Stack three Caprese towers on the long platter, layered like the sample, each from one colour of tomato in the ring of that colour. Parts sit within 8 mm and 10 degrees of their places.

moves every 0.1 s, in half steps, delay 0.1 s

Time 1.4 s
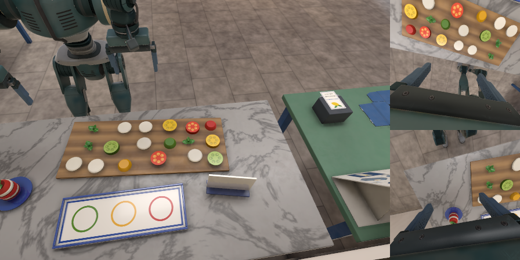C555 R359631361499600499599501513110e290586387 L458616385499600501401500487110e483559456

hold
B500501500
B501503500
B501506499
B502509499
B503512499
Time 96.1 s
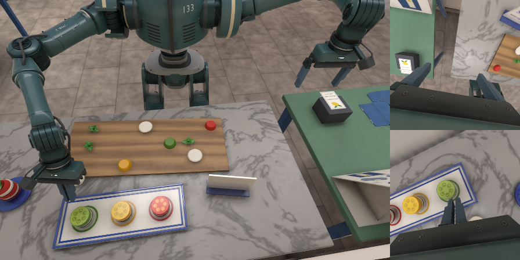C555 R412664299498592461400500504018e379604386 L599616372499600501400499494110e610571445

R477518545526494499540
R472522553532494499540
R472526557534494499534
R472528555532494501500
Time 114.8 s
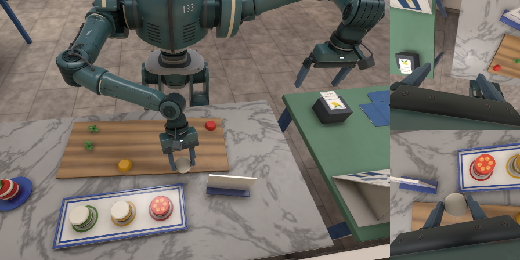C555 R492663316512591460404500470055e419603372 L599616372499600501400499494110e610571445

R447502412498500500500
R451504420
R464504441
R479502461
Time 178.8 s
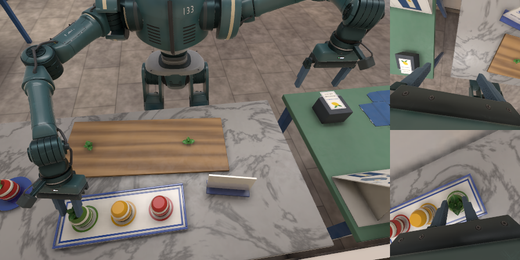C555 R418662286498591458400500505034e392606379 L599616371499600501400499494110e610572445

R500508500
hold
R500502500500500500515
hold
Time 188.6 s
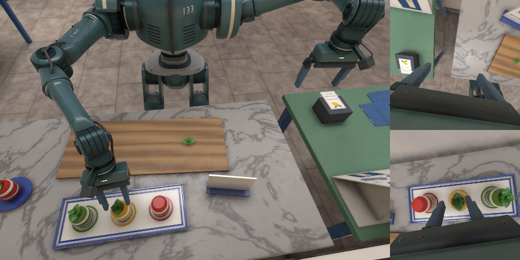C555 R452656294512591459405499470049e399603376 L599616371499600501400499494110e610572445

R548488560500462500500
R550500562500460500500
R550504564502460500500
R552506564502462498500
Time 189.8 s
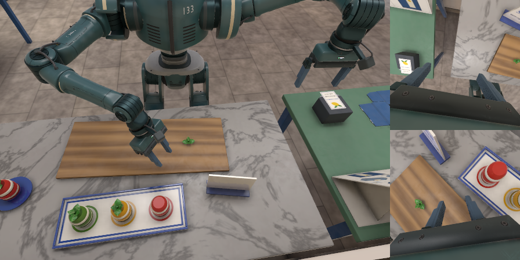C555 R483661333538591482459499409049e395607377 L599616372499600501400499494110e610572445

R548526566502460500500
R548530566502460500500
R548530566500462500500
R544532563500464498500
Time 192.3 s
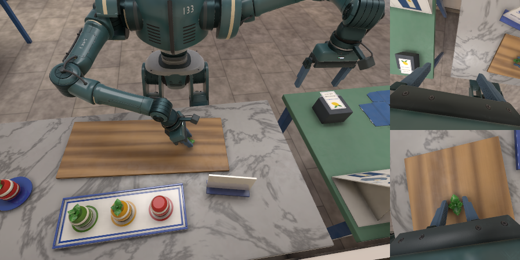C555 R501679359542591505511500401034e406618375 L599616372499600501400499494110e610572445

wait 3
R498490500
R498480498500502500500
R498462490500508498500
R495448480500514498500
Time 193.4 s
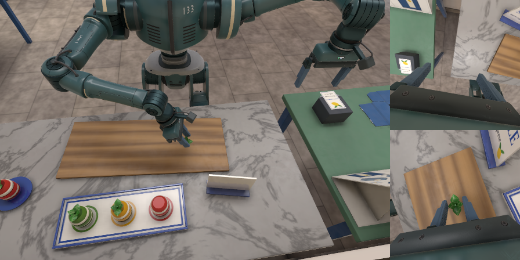C555 R498666349542591495487500401034e404610375 L599616371499600501400499494110e610572445

R480476439500538500500
R480478439500536500500
R480482439500538500500
R480484439500538500500
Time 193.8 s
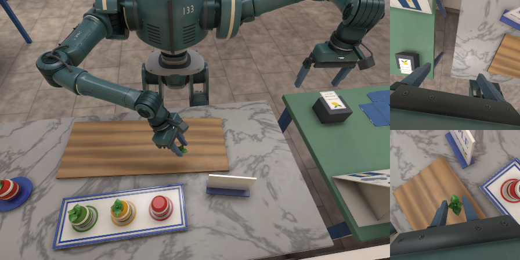C555 R494661336539591484461501408034e403606374 L599616372499600501400499494110e610572445

R480486441500538500500
R480488441498538500500
R478490441498536502500
R478492441500536502500
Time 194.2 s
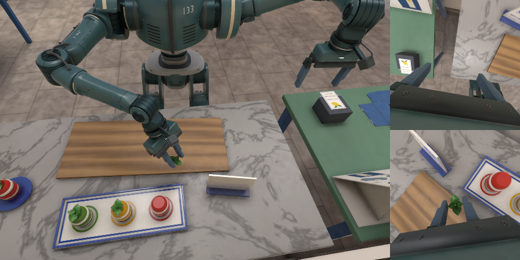C555 R489658324533590473438500422034e405604374 L599616372499600501400499494110e610572445

R478492441500538500500
R478494441500538500500
R478496441500538500500
R480498443498536500500
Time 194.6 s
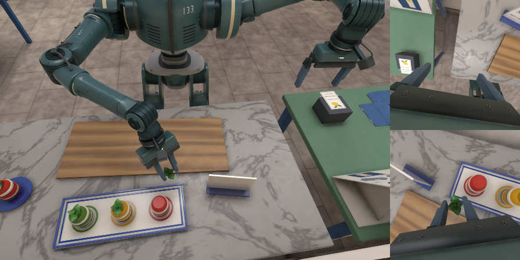C555 R485657311525591466419501442034e409603373 L599616372499600501400499494110e610572445

R480498447498534500500
R481498455500530502500
R487498468500522502500
R493498480500512500500
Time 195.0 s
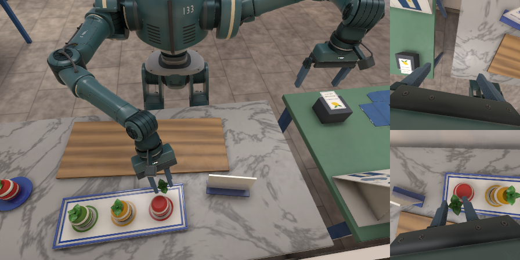C555 R481657302517591461408500460034e415603372 L599616371499600501400499494110e610572445

R496498490498506500500
hold
R502500502500500500500
hold
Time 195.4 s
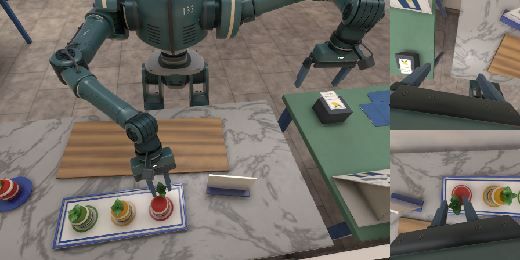C555 R481656301516590460407500463034e416603372 L599616372499600501400499494110e610572445

R500500500
hold
R498504492
R494506486
R491512476
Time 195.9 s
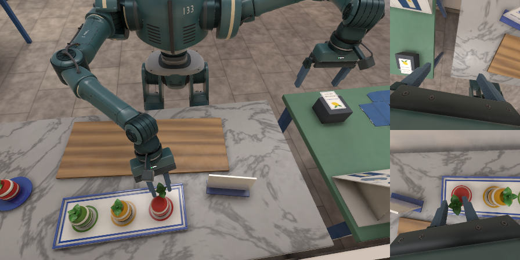C555 R480657299516591461407500463034e416603372 L599616372499600501400499494110e610572445

R489516472
R491520476
R495522482
R496522490
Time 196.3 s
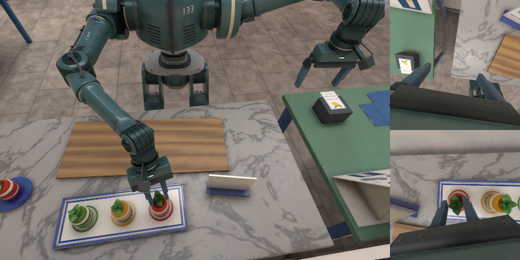C555 R479661294516591461407500462034e419606372 L599616372499600501400499494110e610572445

R500518496
R500510500
R500506500
hold
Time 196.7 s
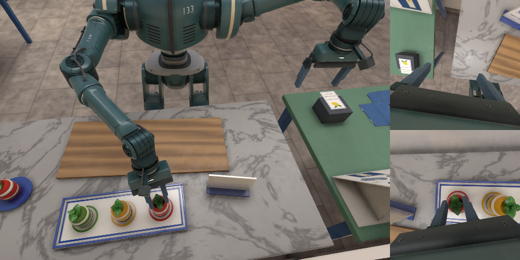C555 R479663294516590461407500462034e420607372 L599616372499600501400499494110e610572445

R500504500500500500514
R500504500
hold
hold
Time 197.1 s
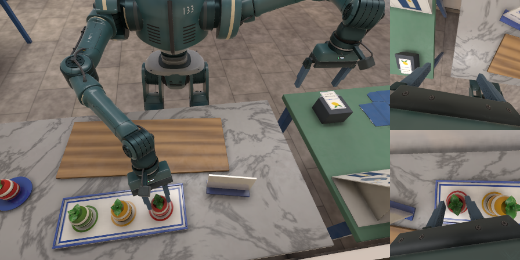C555 R478664294516590461407500462048e420608372 L599616372499600501400499494110e610572445

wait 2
R500486500
R500468502
R497444518
R495430540500500500540
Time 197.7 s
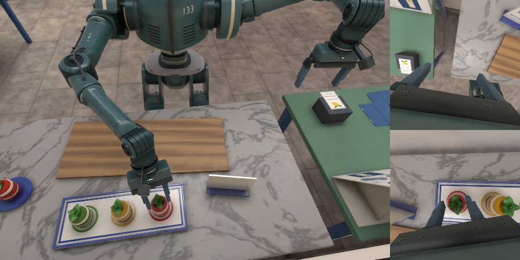C555 R478660294516590460407500462048e418604372 L599616371499600501400499494110e610572445

R490432566502500500540
R489446588502500500540
R487460602502500500540e427462520
R487466608502500500540
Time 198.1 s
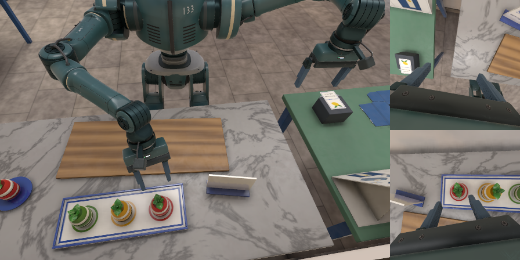C555 R477647309516590460407500462072e404596374 L599616371499600501400499494110e610572445

R487470604502500500533
R489474596
R492482572
R495488546
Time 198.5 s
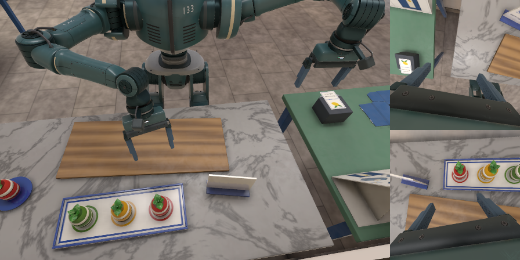C555 R474641330516590460407500462108e394592378 L599616372499600501400499494110e610572445

R497496522
hold
R500500500
hold
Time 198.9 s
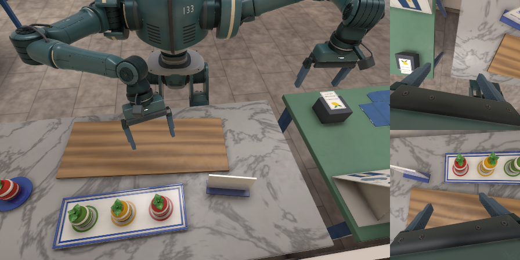C555 R473640334516591461407500463110e393591379 L599616372499600501400499494110e610572445

hold
hold
hold
hold
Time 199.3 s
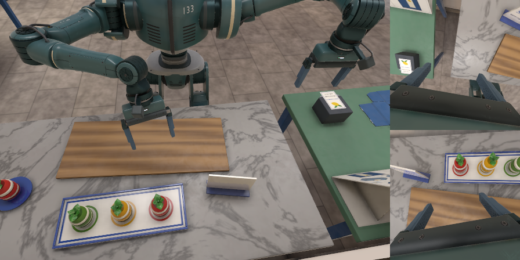C555 R473640334516591461407500462110e393591379 L599616372499600501400499494110e610572445

hold
hold
hold
hold
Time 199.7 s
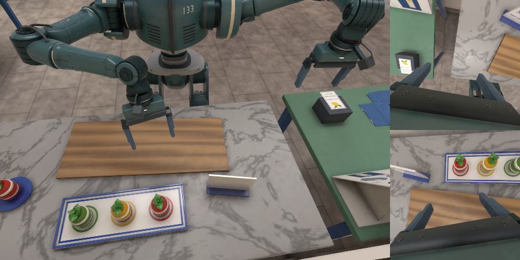C555 R473640334516591461407500462110e393591379 L599616372499600501400499494110e610572445

done
